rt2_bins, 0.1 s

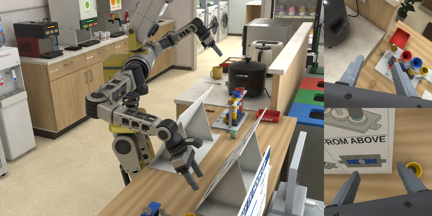R 330 -635 119, 48 -8 -87, -18 -98 0, 70. L 452 303 347, 64 4 -77, 6 -100 0, 53. Base. Camera 334 -1671 804, -10 92 -37, 99 10 -4

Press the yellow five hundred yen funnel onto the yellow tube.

0 119 111 121 128 129 122 92 128 128 128 128 128 128 132 128 128 128
